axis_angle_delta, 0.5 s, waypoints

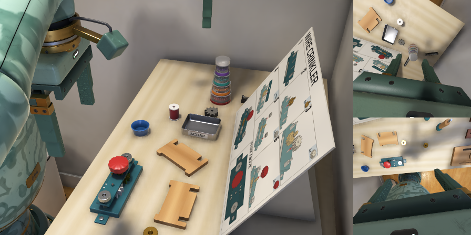R 331 -109 296, 0 0 -100, 0 -100 0, 110. L 480 389 254, -1 0 -100, -8 100 0, 53. Base. Camera 549 -513 622, -13 79 -60, 99 15 -2

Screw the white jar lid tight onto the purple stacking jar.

done
